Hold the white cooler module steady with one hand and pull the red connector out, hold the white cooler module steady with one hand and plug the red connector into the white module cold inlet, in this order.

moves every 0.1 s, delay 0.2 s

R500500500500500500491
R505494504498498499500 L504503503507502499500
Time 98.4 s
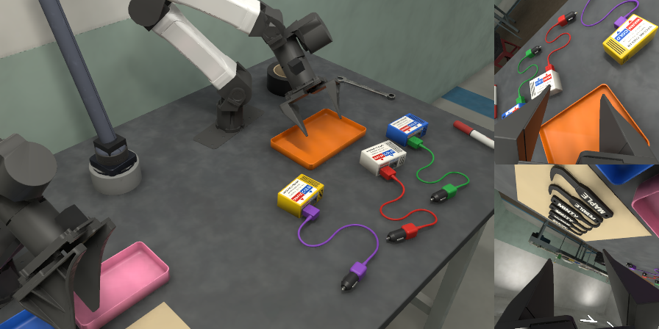C539 R449642344566560456507554584075 L543645465548565441416553490075

R512485509496494498491 L510509508519506498500
R524472519492490496500 L519511510530512497500
R537456528488486494491 L529505509539518495500
R549444536485484491500 L536504508544522495500
R555442541484485489496 L540506508547524495500
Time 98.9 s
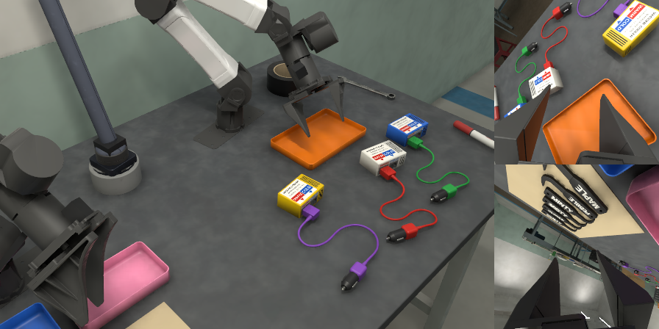C539 R455640350571559462497557582049 L547646465545574449416554505075

R558447543484487488500 L540508510548524495500
R561452546484488487500 L540511512548524496500
R565456548484487486500 L539513513549524496500
R569459552484486485500 L539514513549524497500
R569463553484485484500 L537516513549524497500
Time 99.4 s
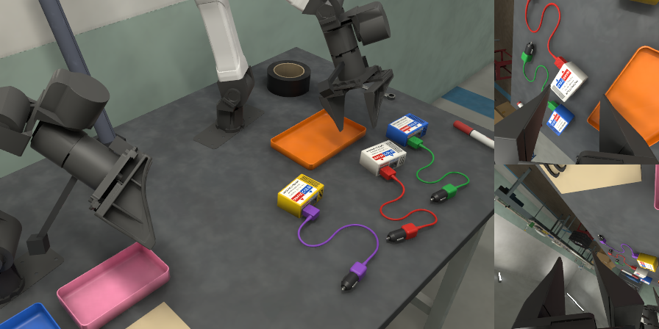C539 R475626370583549474480571568045 L564647463541588477429547553075

R566464554485484483500 L535516513548524497500
R557466548486485483500 L527516510541520498500
R546468539489487485500 L517514505530516500500
R533471526492491487500 L508510503
R522473516
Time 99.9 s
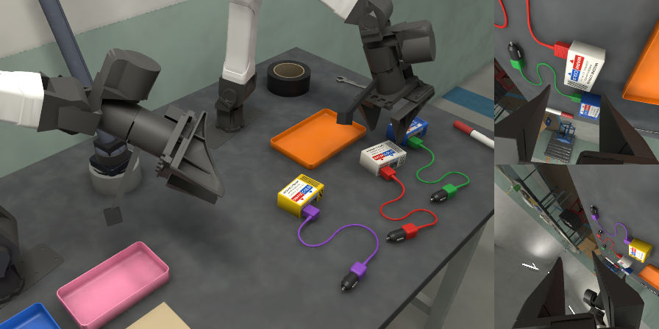C539 R495623388591538485474583550045 L577652461545589507449519584075

hold
L501500504
hold
L504505504501499501500
L508514507496493500500
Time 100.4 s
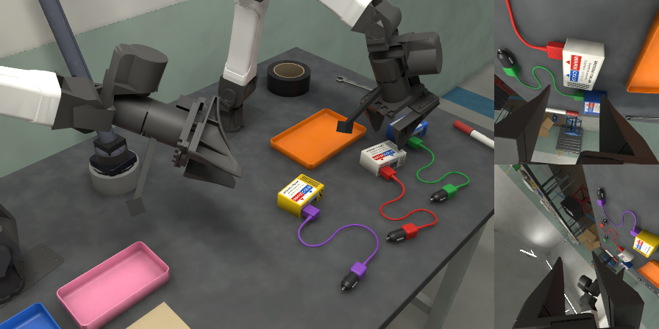C539 R499619391594532487477586546045 L578653462545589512452513587075

L516521509494490500500
L525526507494489500500
L526531504496491503500
L522532499497494504500
L518523495498496503500
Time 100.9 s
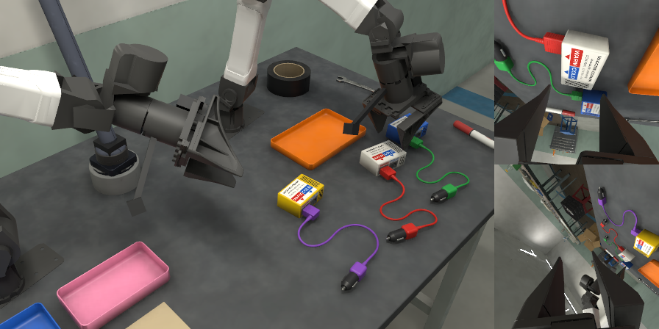C539 R499619391594532487477586545045 L582658466543589514445513582075

hold
L516501493
L514498494496498497500
hold
L511500495496498498493
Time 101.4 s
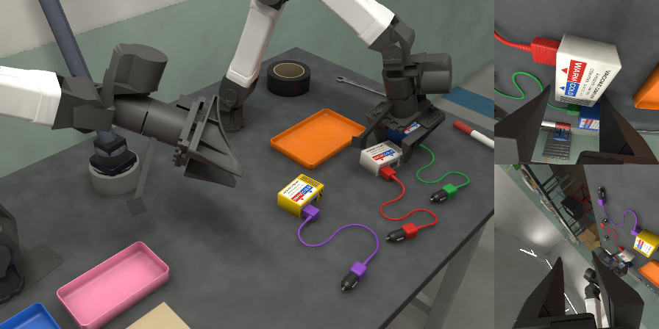C539 R499619391594532487477586545045 L584664466538591516443510581075

R506488504 L509501495497500499500
L507503494497503500500
L506505494498504501500
L505507495
L505507495498503501500
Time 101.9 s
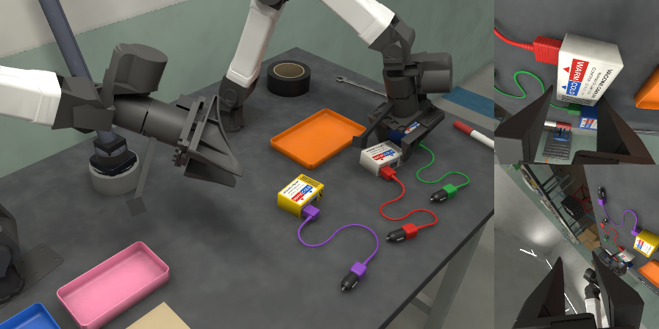C539 R499619391594532487477586545045 L584664465538591515443510582068

hold
hold
L506504496498502500460
L507504496499502500460
L507504496499502500460
L507504496499502500490
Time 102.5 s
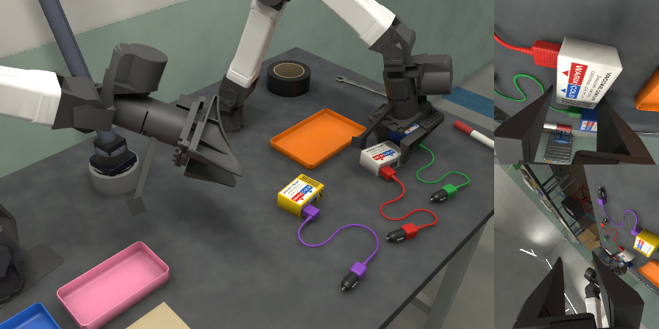C539 R499619391594532487477586545045 L583665465537592515444509582055

L506504497499502500490
L506504497499502500490
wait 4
R515482514497496492500 L498488495499510504500
R526477526494491489500 L491471493500520508500
R540477543491486487500 L491449484499533508500
R550479557488482487500 L495431473497545505500
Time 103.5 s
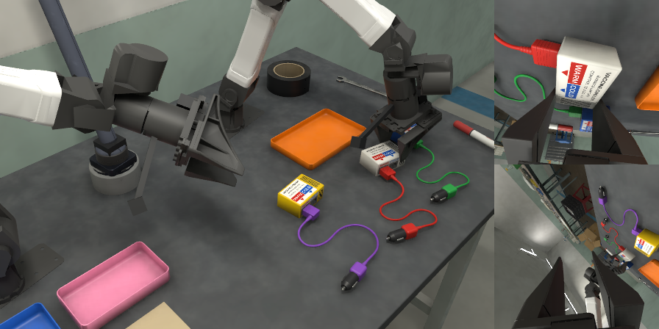C539 R500618393595530488478587543045 L583664465536592514447508585054

R556480568487479487500 L500424458494556501500
R558482573486478487500 L501427447493565498500
R559484575486477487500 L496444448494570498500
R560486575486476487500 L489468459496572500500
R560491575486476488500 L482494477499573504500
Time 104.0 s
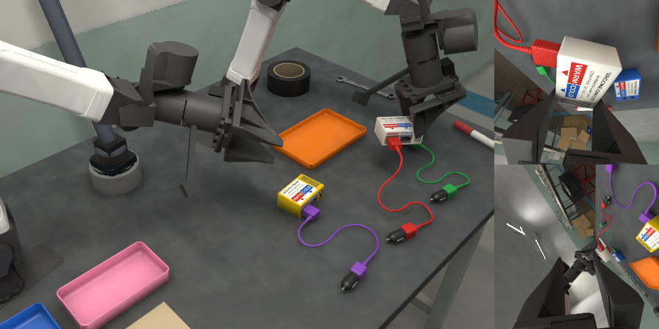C539 R518618412597522503478594525045 L588637451543590487500514599054

R560495574485476488500 L480509492501571506500
R559499572485476488500 L488509497500555505500
R559504570485476489500 L498503498498536502500
R555507565485476489500 L504498500497520500500
R550508557486478490500
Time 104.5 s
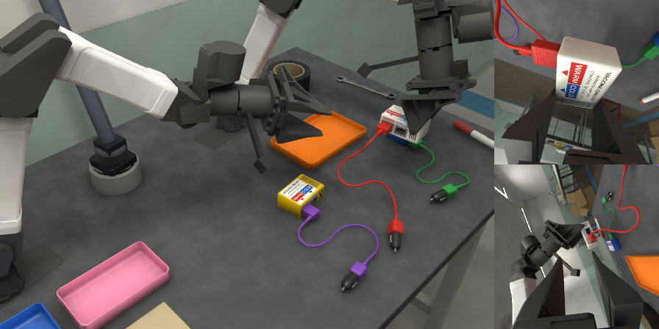C539 R542620437596515525484599503045 L585636446522590464564515575054

R540507541490483491500
R531504528
R521501515
hold
R510498502499498496500
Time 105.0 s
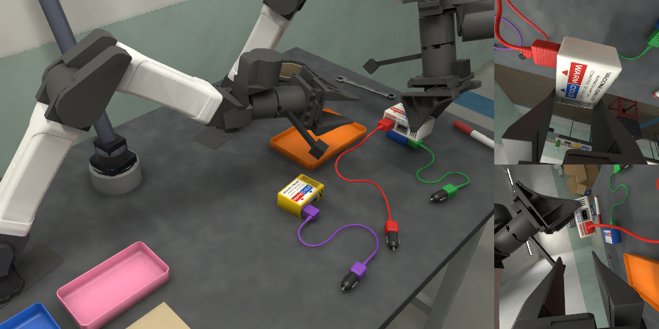C539 R553624449592512538490599492045 L586635446522590461568514572054

hold
hold
hold
R510502508500497495505
R514504513500494494500
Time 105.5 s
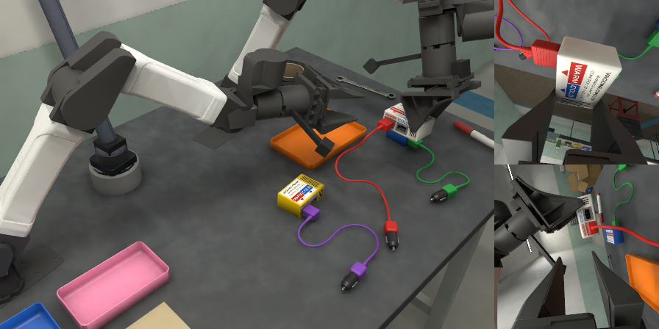C539 R554623449592512538491599491045 L585635446522590461568514571054

R519510516500492493500
R523517516500491493500
R525521512499491493500
R526522507499491494500
R524518502499492494500
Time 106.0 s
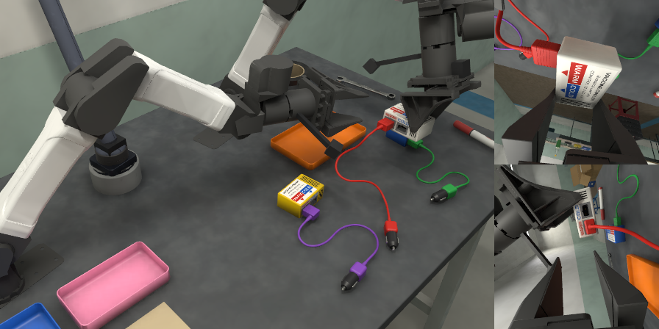C539 R559627453589508544496600491050 L585635446522590461568514571054

R521511499499492494500
R518504497
R514500497500496494500
R511498498
hold
